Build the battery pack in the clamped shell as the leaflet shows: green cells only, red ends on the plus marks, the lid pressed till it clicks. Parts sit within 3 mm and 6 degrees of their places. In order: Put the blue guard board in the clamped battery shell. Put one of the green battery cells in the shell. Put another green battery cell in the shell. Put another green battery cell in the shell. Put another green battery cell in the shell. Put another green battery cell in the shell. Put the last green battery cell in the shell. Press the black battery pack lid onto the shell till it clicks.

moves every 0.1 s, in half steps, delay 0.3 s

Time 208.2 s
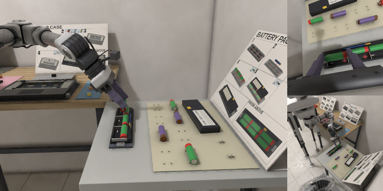C520 R479570423560580501501500400064e375516481

R490506500
R480512499
R483512500
R490512500
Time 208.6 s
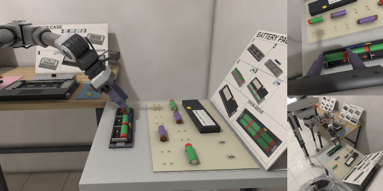C520 R479570423560580501501500400064e375516481

R496514501
R498514501
R500512500
R500510500500498500514
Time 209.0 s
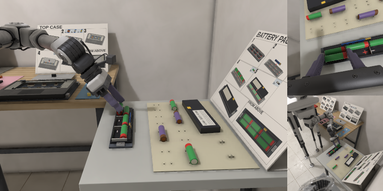C520 R476573423560580501501500400064e372518481

R500506500
hold
hold
hold
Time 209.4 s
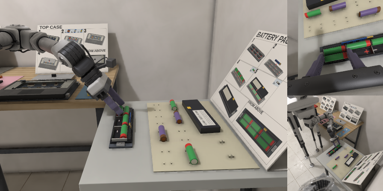C520 R476576423560580501502500400064e372520481

hold
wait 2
R500490500
R503478501
R515468504499502498500
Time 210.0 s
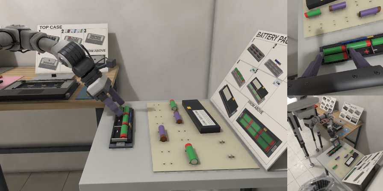C520 R476576423560580501502500400078e372520481

R534464511500502493500
R564470522500500486500
R592478532499500481500e539518500
R608490537500500478500
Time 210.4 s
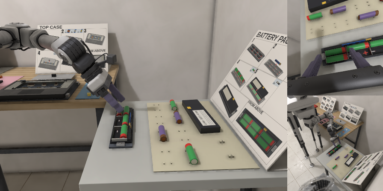C520 R477572424561579501501500400078e372518481

R612498540500500476500
R614506538500500476500e550548495
R609512539501500477500e550546492
R588518532501500480500e539546490
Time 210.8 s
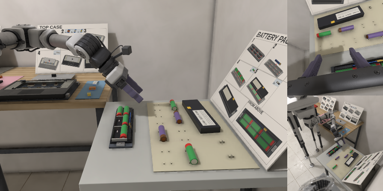C520 R495567430570571501501500400078e380521481

R561520521500498486500
R532516512
R512514504501500497500
R501506502501500497500
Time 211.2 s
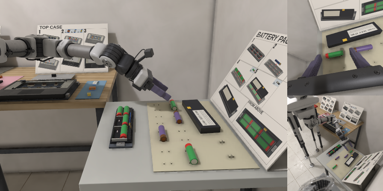C520 R518569438581559501501500400078e390531480

hold
hold
hold
R500512500
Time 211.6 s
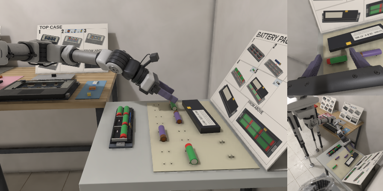C520 R522572439583556501501500400078e392535479

R500522500
R500524500
R500520500500500500481
R500512500
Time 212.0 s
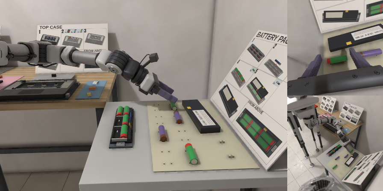C520 R522572439583556501501500400078e392536478

hold
hold
R500500500
hold
